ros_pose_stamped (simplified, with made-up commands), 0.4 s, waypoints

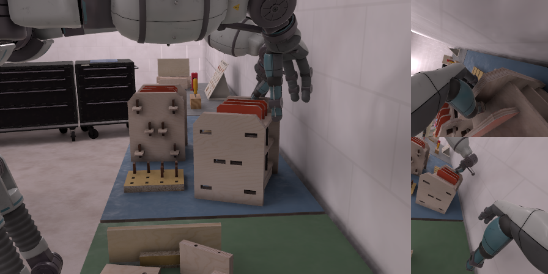R 786 -459 401, 13 7 -99, 59 80 13, 112, tips 21 -8 153, 34 124 155, 9 124 154. L 831 236 260, -49 11 -87, -34 -94 7, 19, tips 21 -36 153, 33 -76 155, 9 -76 155. Base. Camera 552 -1309 565, 7 96 -26, 100 -7 -1
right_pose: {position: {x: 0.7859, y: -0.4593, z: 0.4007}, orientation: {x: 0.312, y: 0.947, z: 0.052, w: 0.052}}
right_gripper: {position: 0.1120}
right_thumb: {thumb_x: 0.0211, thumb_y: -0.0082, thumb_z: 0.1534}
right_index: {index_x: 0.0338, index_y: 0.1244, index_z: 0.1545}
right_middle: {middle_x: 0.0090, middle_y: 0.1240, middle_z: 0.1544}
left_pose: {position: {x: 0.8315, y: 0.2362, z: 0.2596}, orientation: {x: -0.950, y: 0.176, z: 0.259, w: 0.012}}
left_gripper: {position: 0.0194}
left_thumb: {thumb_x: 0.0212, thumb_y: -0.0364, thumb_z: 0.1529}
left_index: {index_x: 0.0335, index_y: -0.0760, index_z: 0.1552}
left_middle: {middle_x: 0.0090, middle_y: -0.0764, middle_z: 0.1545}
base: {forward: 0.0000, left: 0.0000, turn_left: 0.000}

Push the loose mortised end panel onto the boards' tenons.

right_pose: {position: {x: 0.7642, y: -0.3848, z: 0.4173}, orientation: {x: 0.438, y: 0.891, z: 0.118, w: -0.003}}
right_gripper: {position: 0.1115}
right_thumb: {thumb_x: 0.0212, thumb_y: -0.0082, thumb_z: 0.1534}
right_middle: {middle_x: 0.0089, middle_y: 0.1246, middle_z: 0.1543}
left_pose: {position: {x: 0.8305, y: 0.2356, z: 0.2597}, orientation: {x: -0.949, y: 0.176, z: 0.261, w: 0.010}}
left_gripper: {position: 0.0044}
left_thumb: {thumb_x: 0.0235, thumb_y: -0.0592, thumb_z: 0.1453}
left_index: {index_x: 0.0322, index_y: -0.0628, index_z: 0.1504}
left_middle: {middle_x: 0.0082, middle_y: -0.0655, middle_z: 0.1501}
base: {forward: 0.0000, left: -0.0002, turn_left: 0.000}
